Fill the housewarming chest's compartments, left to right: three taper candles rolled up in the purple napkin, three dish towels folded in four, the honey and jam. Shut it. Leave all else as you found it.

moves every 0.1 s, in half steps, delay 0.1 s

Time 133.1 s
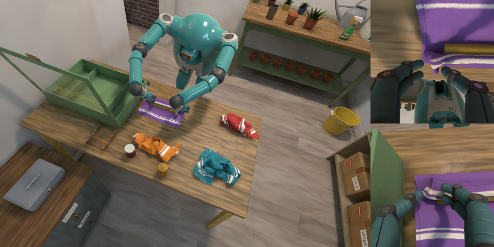C554 R461738471520583553593500465031t500475645i512523646m488523646e446681514 L517739452520583553407500536031t500525646i512477647m488476647e564680467

R498476495492500503500 L503476493492500503500
R498466493488500504500 L502466490488500504500
R498462493487500506500 L501462487485500505500
R497460492487500506500 L499460487485500505500
R497460490485500505500 L501462487487500506500
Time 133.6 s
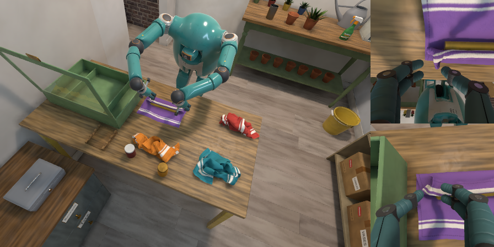C554 R461732470517587546594500465030t500476645i512523646m488523646e441676516 L518732450517588545407500536031t500525646i512477647m488477647e570675465

R497460490485500505500 L501460487487500506500
R499462491488500504500e485468511 L500462489488500504500
R500476496493502502500 L498476493492500503500
hold
R500500500500500500500
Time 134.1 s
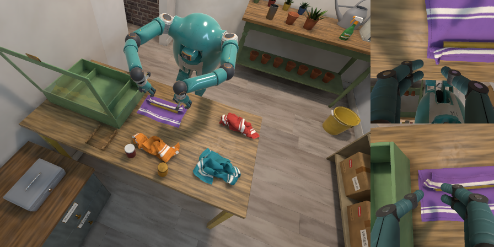C554 R460723468513593535593500464030t500476645i512523646m488523646e436669519 L518723447513593535407500536031t500525646i512477647m488477647e574668464

hold
R504502501497500501500t500495500i500505500m500505500 L500502504498500499500t500504500i500496500m500496500
R514508514490500505500t500493500i500507500m500507500 L498508523490500503500t500507500i500493500m500493500e527490497
R528516528482500508500 L492516544480500507500t500506500
R535518537477500509500 L491520557475500510500
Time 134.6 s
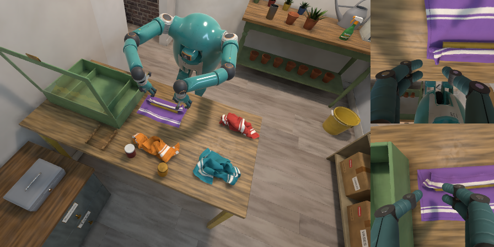C554 R461724468512594532593500464037t500472645i512527646m488527646e434668521 L517724449513594532407500536037t500528646i512474647m488474647e577668464

R536522540476500508500 L492524559477500509500
R535518537476500508500 L489520556477498509500
R536520535476500508500 L489520556477498510500
R536522535477500509500 L490524554475500510500
R532526534480500507500 L494526549477500509500
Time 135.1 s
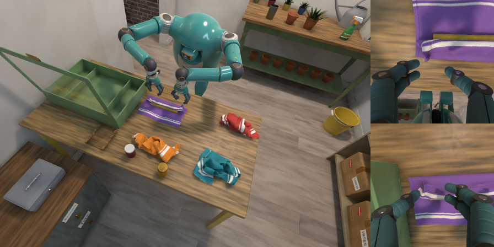C554 R471729477504599510593500464044t500469645i512530646m488530646e424668530 L514729463504599510406500535044t500531646i512470647m488470647e587666463

R522530526488500504500 L497530535
R513536518 L500536522497500501500
R506540511 L501542513
R505540508500500500500e500514500 L503542510
R501532503 L499532502
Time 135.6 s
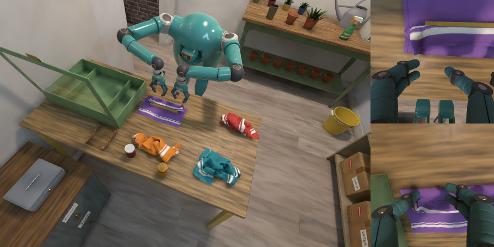C554 R476738483500600501593500464044t500469645i512530646m488530646e421671532 L514738472500600500406500535044t500531646i512470647m488470647e587669463

R497522492 L497520492
R492512482 L495510481
R490502475 L490504475
R489500472 L489500472
R489500472 L491500473
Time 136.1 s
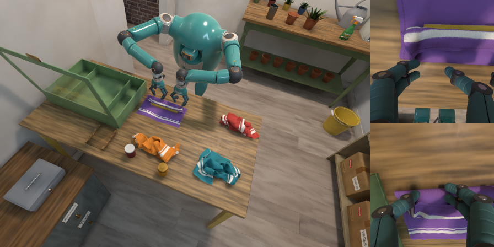C554 R475743481500600501593500464044t500469645i512530646m488530646e423673531 L513743469500600500406500535044t500531646i512470647m488470647e586672463

R491500473 L491500473
R491498473 L489500472
R489500472 L489498472
R489500472 L489498472
R491500473 L491500473
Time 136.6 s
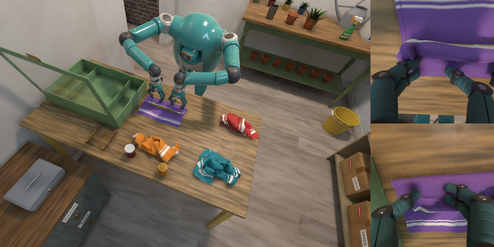C554 R472743473500600501593500464044t500469645i512530646m488530646e425674529 L510743461500600500406500535044t500531646i512470647m488470647e584673463

R491500473 L491500473
R489500472 L489500472
R489500472 L488500474
R489500472 L488500474
R491502473 L491502473
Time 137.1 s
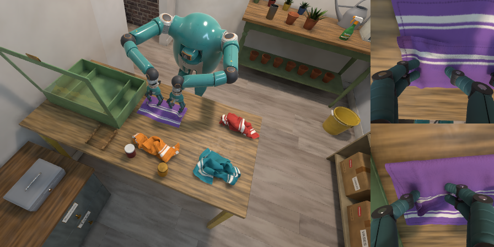C554 R469743466500600501593501464044t500469645i512530646m488530646e428675526 L507743454500600501406500535044t500531646i512470647m488470647e581673463

R491504473 L491502473
R491504473 L489504472
R491504473498500499500 L489504472
R488504474e513498488 L488504474
R490500475 L490500475
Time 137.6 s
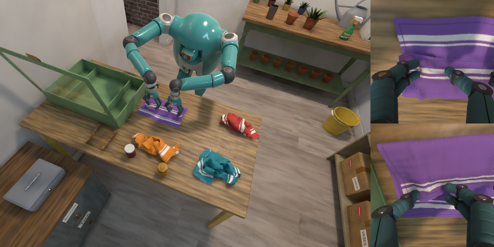C554 R467743459500600500593500464044t500469645i512530646m488530646e432676523 L504744447500600500406500535044t500531646i512470647m488470647e576674464

R491492477 L491492477
R494478483 L494476483
R495466485 L494464487
R497458486 L496458488
R495460490 L496462488
